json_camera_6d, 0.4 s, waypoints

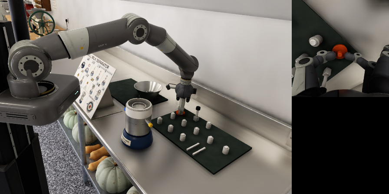R 204 79 1221, -7 89 45, 23 -42 88, 23, tips 0 -25 158, 30 125 157, 0 22 160, -30 123 158. Base. Camera 620, 6 -90 -44
{"arm": {"position": [0.204, 0.079, 1.221], "rotation": [-0.971, -0.160, 0.177, 0.229, -0.423, 0.877], "gripper": 0.023, "thumb": [0.000, -0.025, 0.158], "index": [0.030, 0.125, 0.157], "middle": [0.000, 0.022, 0.160], "ring": [-0.030, 0.123, 0.158]}, "base": [0.000, 0.000, 0.000]}

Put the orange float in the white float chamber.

{"arm": {"position": [0.203, 0.081, 1.222], "rotation": [-0.970, -0.160, 0.182, 0.234, -0.427, 0.873], "gripper": 0.015, "thumb": [0.000, -0.019, 0.158], "index": [0.030, 0.125, 0.157], "middle": [0.000, 0.017, 0.160], "ring": [-0.030, 0.125, 0.156]}, "base": [0.000, 0.000, 0.000]}
